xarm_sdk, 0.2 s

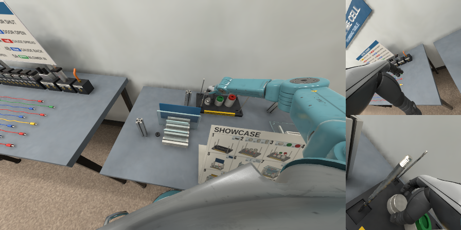R 586 -459 829, 0 0 -100, 95 -32 0, 62, tips 15 8 124, 24 85 126, 6 85 125. L 423 377 1213, 0 0 -100, -100 0 0, 96, tips 15 12 123, 21 -106 124, 4 -106 125. Base. Head -20 52. Camera 127 -26 1392, 58 -21 -79, -34 -94 0
right.set_servo_cartesian([586.4, -458.9, 829.0, -179.9, 0.0, 71.1])
right.set_gripper_position(553)
right.move_thumb(15.0, 7.9, 124.3)
right.move_index(23.6, 85.3, 125.8)
right.move_middle(6.4, 85.5, 125.2)
left.set_servo_cartesian([423.4, 377.3, 1212.6, 179.9, -0.1, -90.0])
left.set_gripper_position(850)
left.move_thumb(15.2, 12.0, 123.1)
left.move_index(21.2, -105.7, 124.2)
left.move_middle(4.1, -106.2, 125.3)
base.move(0.0, 0.0, 0.0)
head.move(-19.9, 51.9)

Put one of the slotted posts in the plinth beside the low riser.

right.set_servo_cartesian([586.4, -458.9, 847.0, -179.9, 0.0, 71.1])
right.set_gripper_position(559)
right.move_thumb(15.0, 8.1, 124.4)
right.move_index(23.6, 86.3, 125.7)
right.move_middle(6.4, 85.7, 125.3)
